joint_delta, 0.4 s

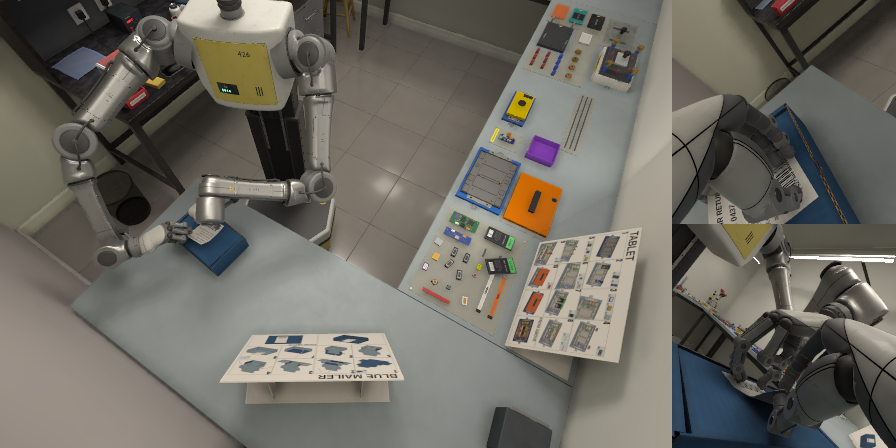R joints 67 41 -118 58 11 88 38, 540 -132 101, -37 60 -71, -37 61 71, 0, tips 18 42 123, 19 61 123, 7 49 68, -11 46 60. L joints 41 14 -47 103 71 -88 -45, 477 -80 86, 0 0 -100, 49 87 1, 30, tips 15 -29 133, 26 -75 135, 6 -75 134, -11 -44 69. Torso joints 809. Base. Camera 972 430 1092, -48 -7 -87, -15 99 0

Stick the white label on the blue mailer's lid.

R500499500496501503501513t498487499i499506500m499498511r500497510 L498500493492492502496506t499504501i500498501m500498501 B500500500
